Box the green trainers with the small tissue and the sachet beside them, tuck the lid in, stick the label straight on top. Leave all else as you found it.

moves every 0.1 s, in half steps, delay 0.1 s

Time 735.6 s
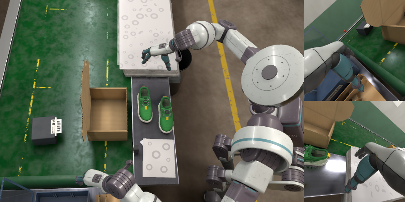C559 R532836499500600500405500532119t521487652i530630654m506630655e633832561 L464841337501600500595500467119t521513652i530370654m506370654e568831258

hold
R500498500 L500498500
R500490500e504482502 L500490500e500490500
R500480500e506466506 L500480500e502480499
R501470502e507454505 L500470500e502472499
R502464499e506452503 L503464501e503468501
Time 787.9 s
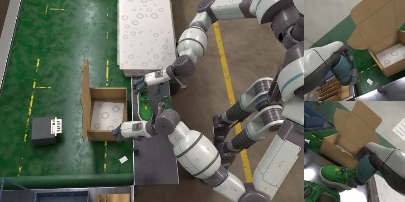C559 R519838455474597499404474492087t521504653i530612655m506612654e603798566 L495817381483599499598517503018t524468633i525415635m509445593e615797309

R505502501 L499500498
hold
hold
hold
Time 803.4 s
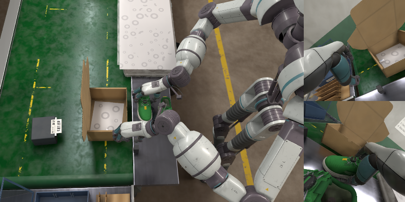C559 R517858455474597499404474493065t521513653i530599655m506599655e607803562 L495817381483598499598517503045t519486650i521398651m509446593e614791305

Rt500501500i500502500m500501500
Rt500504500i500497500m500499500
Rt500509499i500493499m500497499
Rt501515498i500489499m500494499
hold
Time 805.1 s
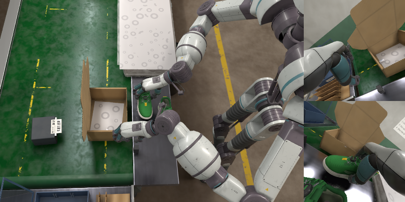C559 R518848455474597499404474493057t521518653i530596655m506596654e605801564 L495817381483598499598517503045t519486650i521398651m509446593e614791305

R500496500
hold
hold
hold
R494480490
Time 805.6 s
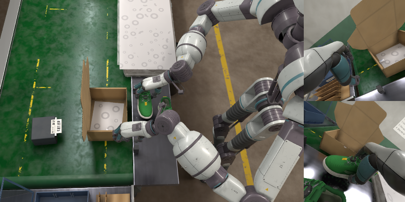C559 R518847455474597499404474493057t521518653i530596655m506596654e605800564 L495817381483598499598517503045t519486650i521398651m509446593e614791305

R485460479500502500500
R474434464498504501500e456498468
R469422455500504500500
R455420455499504503500
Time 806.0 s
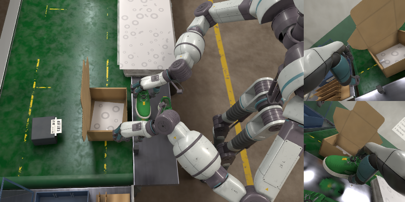C559 R514838450473596499404473495057t521518653i530595655m506596654e600800561 L495817381483598499598517503045t519486650i521398651m509446593e613791305

R443436462500504504500
R426458472501502509500e451492459
R412474477501500513500e457488465
R401486481500500516500e462490467
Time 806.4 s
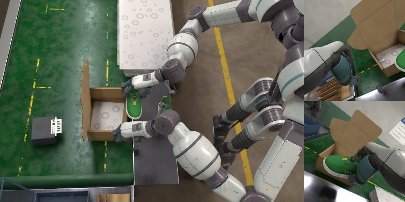C559 R500826443469595500405469497057t521518653i530595655m506596654e589800551 L495817381483598499598517503045t519486650i521398651m509446593e613792305

R395492483498500517500e466492466
R396498484498500517500e470494464
R399500485498500517500e473496465
R412516489497500515500e481500467
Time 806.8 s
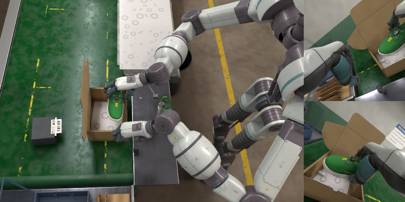C559 R479825439460591500409460497057t521518653i530595655m506596654e581798543 L495817381483598499598517503045t519486650i521398651m509446593e614791305

R428536491498500513500e489508469
R450558497e499514475
R467572499e507520477
R479576500e513520483
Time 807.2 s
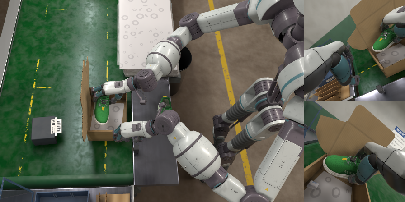C559 R465833437454589499411454497057t521518653i530595655m506596654e577798536 L495817381483599499598517503045t519486650i521398651m509446593e614791305

R488570500499498503500e513520483
R494562501e514518487
R498558501e512516488
R498554501e511516487
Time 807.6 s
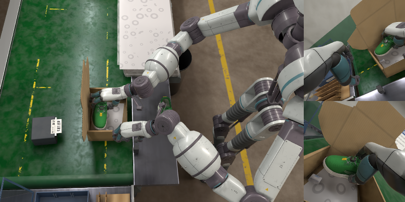C559 R462847437453588499412453497057t521518653i530595655m506596654e580802532 L495817381483598499598517503045t519486650i521398651m509446593e613791305

R497548499e508514486
R497540499e507512489
R500528500e505508493
R501514502
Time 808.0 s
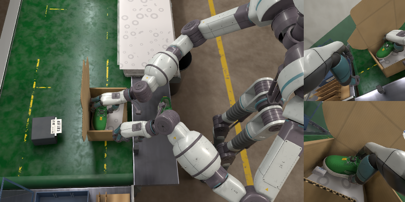C559 R461856437453588499412453497057t521518653i530595655m506596654e581805529 L495817381483598499598517503045t519486650i521398651m509446593e614792305

R501504502
hold
hold
hold
hold
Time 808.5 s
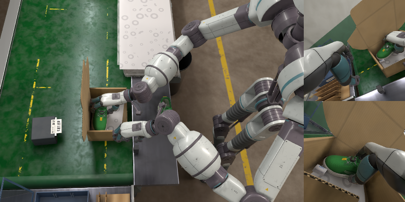C559 R461857437453588499412453497057t521518653i530595655m506596654e582805529 L495817381483598499598517503045t519486650i521398651m509446593e614791305

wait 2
R502500499t501507500i500495500m500498500
R503502501t501500500i500499500m500499500
Rt500499500i500501500m500501500
hold
Rt499500500i500501500m500502500
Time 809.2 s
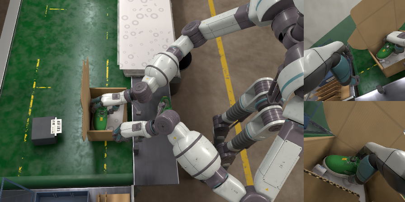C559 R462858437453588499412453497059t522516653i530596655m506596654e582805529 L495817381483598499598517503045t519486650i521398651m509446593e614791305

Rt499499500i500501500m500502500
Ri500502500
hold
R502490499t500498500i500504500m500503500
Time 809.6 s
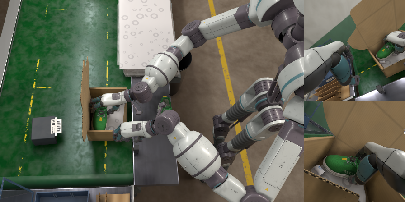C559 R462858437453588499412453497062t521515653i530598655m506598654e582805529 L495817381483598499598517503045t519486650i521398651m509446593e614791305

R504474500t500497500i500506500m500504500
R509450499t500498500
R514426501e491480524
R523408500i500499500e488476530
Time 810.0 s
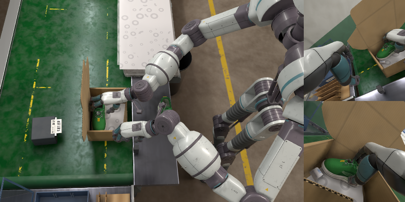C559 R463853437453588499412453497069t521513653i530604655m506602654e582805531 L494817381483598499598517503045t519486650i521398651m509446593e614791305

R533400501e491476533
R549412504501500497500t500502500i500497500m500499501e497482534
R562422508500500493500t500504500i500499500m500499500e502482536
R578446515502500483500t501508500i500497500m500498500e509484539
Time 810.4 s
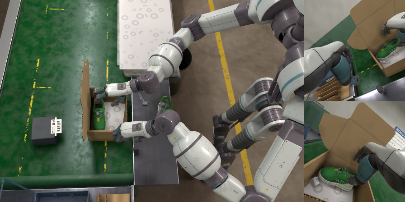C559 R469833438453588498412453497069t521513653i530603655m506602654e581800538 L495817381483598499598517503045t519486650i521398651m509446593e614791305

R592470523502500476500t500502500m500497500e514488540
R601492527501500469500t500503500i500495500m500495500e520492542
R605504529501502467500t500503500i500495500m500495500e521494541
R605506525502500468500i500495500m500495500e523494535
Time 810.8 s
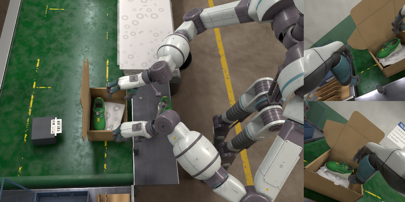C559 R488826442466594499406466497061t522518653i530600655m506599654e584798547 L495818381483599499598517503045t519486650i521398651m509446593e614792305

R607514521502500471500t500504500i500495500m500495500e524500530
R608524514501500474500t500503500i500494500m500495500e530508524
R607530509502502476500t500504500i500494500m500495500e532514519
R604532504502502480500t500504500i500494500m500495500e535516512
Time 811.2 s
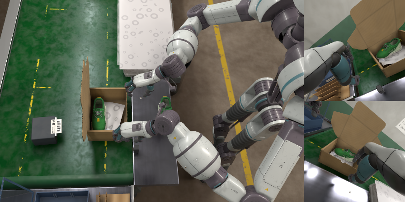C559 R511829446485599499401485497050t522522653i530593655m506592654e590798554 L495818381483599499598517503045t519486650i521398651m509446593e614792305

R606542499502500483500t499504500i500495500m500495500e538522510
R595542496501500486500t499504500i500496500e536522507
R575532498502500487500t500504500
R546516499i500497500m500499500
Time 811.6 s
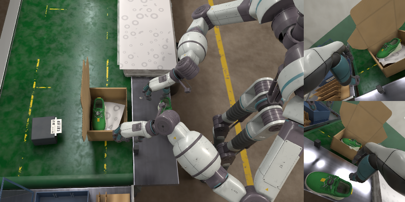C559 R533837447496600500400496497039t521527653i530586655m506586654e598802556 L495818381483599499598517503045t519486650i521398651m509446593e614792305

R521510500501500495500t501507499i500495499m500497500
Rt500501500i500500499m500499500
R499500498i500502500
Rm500501500
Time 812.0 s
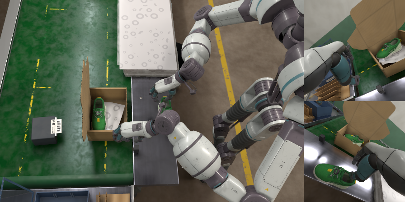C559 R539839447500600500400500497030t522532653i530582654m506584654e600804556 L495817381483598499598517503045t519486650i521398651m509446593e614791305

Rm500501500
hold
hold
hold
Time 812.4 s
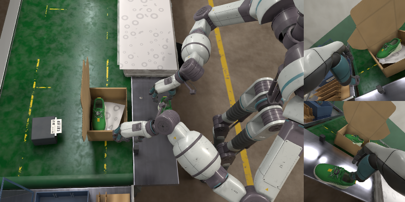C559 R539839447500600501400500497034t522530653i530585655m506585654e600804556 L495817381483598499598517503045t519486650i521398651m509446593e614791305

hold
hold
hold
hold
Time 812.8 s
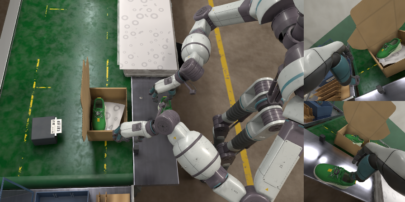C559 R539839447500600501400500497035t522530653i530585655m506585654e600804556 L495817381483598499598517503045t519486650i521398651m509446593e614791305

hold
hold
hold
hold
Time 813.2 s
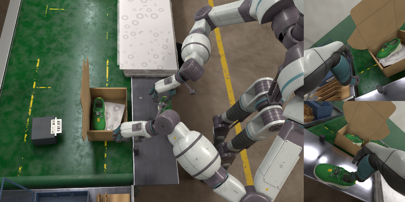C559 R539839447500600501400500497035t522530653i530585655m506585654e600804556 L495817381483598499598517503045t519486650i521398651m509446593e614791305

hold
hold
hold
hold
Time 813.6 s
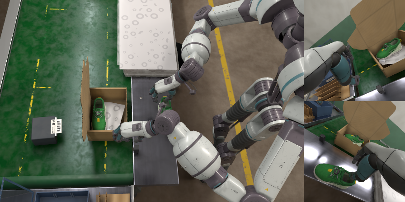C559 R539839446500600501400500497035t522530653i530585655m506585654e600804556 L495817381483598499598517503045t519486650i521398651m509446593e614791305

hold
hold
hold
hold
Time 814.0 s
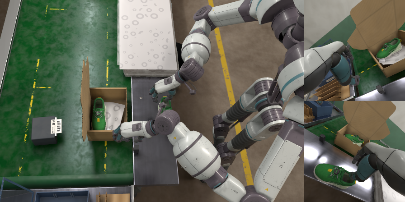C559 R539839446500600501400500497035t522530653i530585655m506585654e600804556 L495817381483598499598517503045t519486650i521398651m509446593e614791305

hold
hold
hold
hold
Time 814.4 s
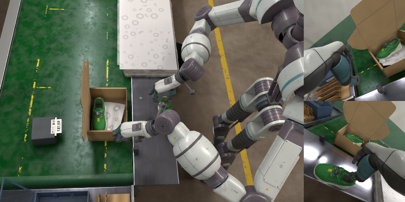C559 R539839447500600501400500497035t522530653i530585655m506585654e600804556 L495817381483598499598517503045t519486650i521398651m509446593e614791305

hold
hold
hold
hold
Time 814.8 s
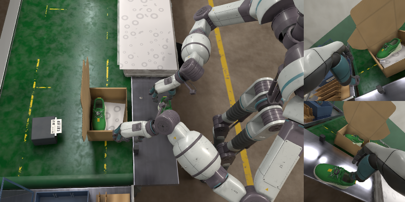C559 R539839447500600501400500497035t522530653i530585655m506585654e600804556 L495817381483598499598517503045t519486650i521398651m509446593e614791305

hold
hold
hold
hold
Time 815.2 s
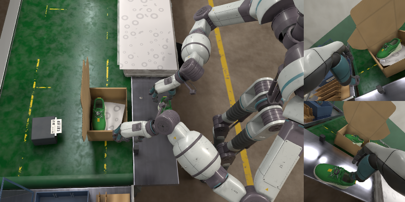C559 R539839447500600501400500497035t522530653i530585655m506585654e600804556 L495817381483598499598517503045t519486650i521398651m509446593e614791305

hold
hold
hold
hold
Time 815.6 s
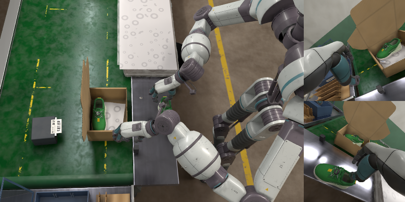C559 R539839447500600501400500497035t522530653i530585655m506585654e600804556 L495817381483598499598517503045t519486650i521398651m509446593e614791305

hold
hold
hold
hold
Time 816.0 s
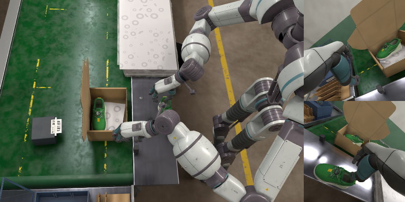C559 R539839447500600501400500497035t522530653i530585655m506585654e600804556 L495817381483598499598517503045t519486650i521398651m509446593e614791305

hold
hold
hold
hold
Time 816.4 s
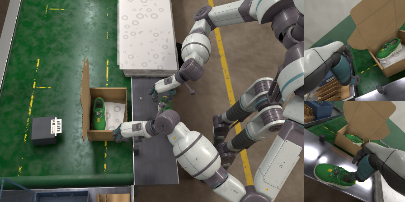C559 R539839447500600501400500497035t522530653i530585655m506585654e600804556 L495817381483598499598517503045t519486650i521398651m509446593e614791305

hold
hold
hold
hold
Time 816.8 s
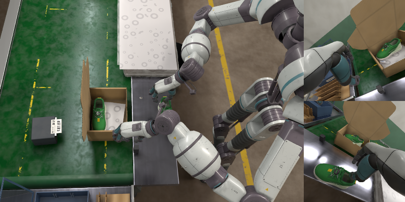C559 R539839447500600501400500497035t522530653i530585655m506585654e600804556 L495817381483598499598517503045t519486650i521398651m509446593e614791305

R500514500
R500532500500498500500
R500548500500496500500
R500554500
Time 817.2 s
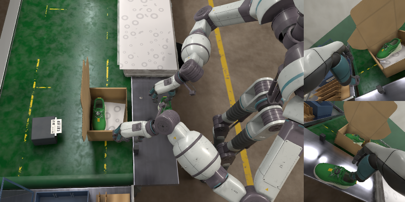C559 R539842446500600501400500496035t522530653i530585655m506585654e601804556 L495817381483598499598517503045t519486650i521398651m509446593e614791305

R500556500e515506505
R498552501t500503500i500498500m500498500
R498536501t500501500i500499500m500499500
R502522499t500508498i500495499m500498499
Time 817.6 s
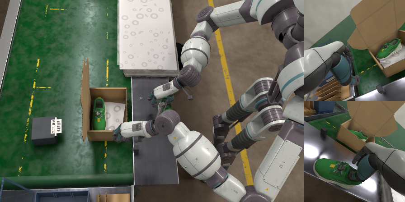C559 R539853446500600501400500495034t522531653i530585655m506585654e604806557 L495817381483598499598517503045t519486650i521398651m509446593e614791305

R500508500t500502500i500499500m500499500
Rt500503500i500498500m500499500
Rt501511497i500493498m500496499
R500500500500498500500t500499500i500499500m500499500
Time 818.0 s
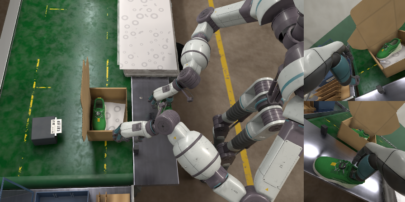C559 R539856446500600501400500495027t522535653i530582654m506583654e605806557 L495817381483598499598517503045t519486650i521398651m509446593e614791305

Rt499500501i500498501m500497501
Rt499493502i500499501m500497501
Ri500496500m500496500
Rt500503499m500499499
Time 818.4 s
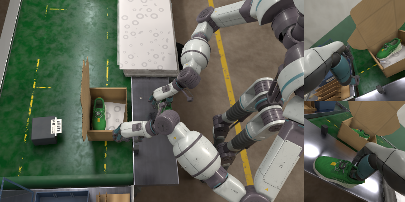C559 R539856446500600501400500494023t521536653i530579655m506580655e605806557 L495817381483598499598517503045t519486650i521398651m509446593e614791305

Rt501515497i500492498m500497499
Rt500504500i500499500m500498500
Rt500501500i500499500m500499500
Rt501508497i500494498m500496499
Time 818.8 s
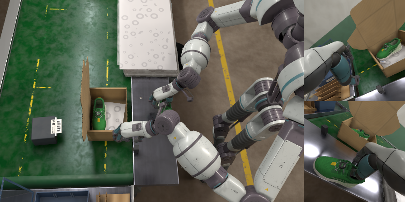C559 R539856446500600501400500494010t522544652i530572653m506577654e605806557 L495817381483598499598517503045t519486650i521398651m509446593e614791305

Rt502520493i499487495m500493497
Rt500497501i500502501m500500501
Rt499491503i500506502
Rt500502500i500499500m500500501
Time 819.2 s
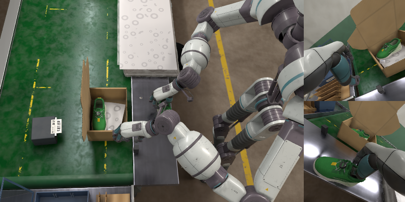C559 R539856446500600501400500494004t522547651i529570653m506573653e605806557 L495817381483598499598517503045t519486650i521398651m509446593e614791305

Rt502517494i500489496m500494497
Rt503527490i499482493m500490496
Rt500495502i500504502m500501501
Rt500504499i500498499m500499500
